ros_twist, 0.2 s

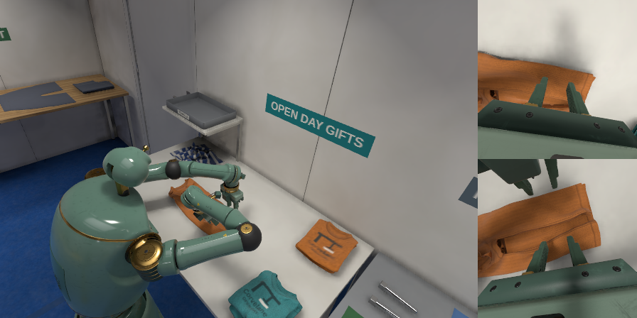R 472 -101 76, 46 -1 -89, -1 -100 0, 38. L 590 -95 79, 9 -1 -100, 1 -100 1, 38. Base. Camera -35 -801 997, 56 61 -56, 76 -65 5

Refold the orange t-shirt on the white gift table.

right_twist: {linear: {x: 0.000, y: -0.002, z: 0.000}, angular: {x: 0.00, y: 0.00, z: 0.00}}
right_gripper: {position: 0.038}
left_twist: {linear: {x: 0.001, y: -0.001, z: -0.002}, angular: {x: 0.00, y: 0.00, z: 0.00}}
left_gripper: {position: 0.038}
cmd_vel: {linear: {x: 0.000, y: -0.192}, angular: {z: 0.00}}
